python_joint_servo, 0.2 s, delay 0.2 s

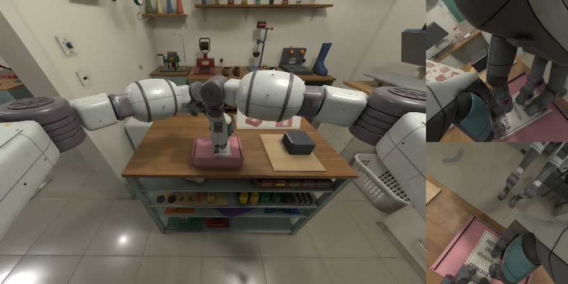R joints 119 28 -91 97 91 -90 -112, 741 -30 944, 58 1 -81, -81 -2 -58, 14, tips 21 41 153, 30 72 155, 6 80 154. L joints 116 27 -93 79 114 -57 -46, 801 -40 915, 0 0 -100, -2 100 0, 17, tips 21 -40 153, 30 -77 155, 6 -78 155. Torso joints 404. Base. Head 0 40. Camera 230 1 1365, 77 0 -64, 0 -100 0
right.servo_j([2.077, 0.497, -1.583, 1.701, 1.581, -1.565, -1.957])
right.gripper.move(0.014)
right.move_thumb(0.021, 0.041, 0.153)
right.move_index(0.030, 0.072, 0.155)
right.move_middle(0.006, 0.080, 0.154)
left.servo_j([2.029, 0.474, -1.623, 1.371, 1.983, -0.989, -0.801])
left.gripper.move(0.017)
left.move_thumb(0.021, -0.040, 0.153)
left.move_index(0.030, -0.077, 0.155)
left.move_middle(0.006, -0.078, 0.155)
torso.move(0.404)
base.move(0.000, 0.000, 0.000)
head.move(0.000, 0.699)

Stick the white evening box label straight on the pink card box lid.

right.servo_j([2.054, 0.470, -1.597, 1.630, 1.570, -1.547, -2.000])
right.gripper.move(0.006)
right.move_thumb(0.022, 0.045, 0.153)
right.move_index(0.030, 0.064, 0.155)
right.move_middle(0.006, 0.080, 0.155)
left.servo_j([2.023, 0.471, -1.628, 1.362, 1.977, -0.988, -0.811])
left.gripper.move(0.023)
left.move_thumb(0.018, -0.037, 0.154)
left.move_index(0.030, -0.081, 0.155)
left.move_middle(0.006, -0.079, 0.155)
torso.move(0.402)
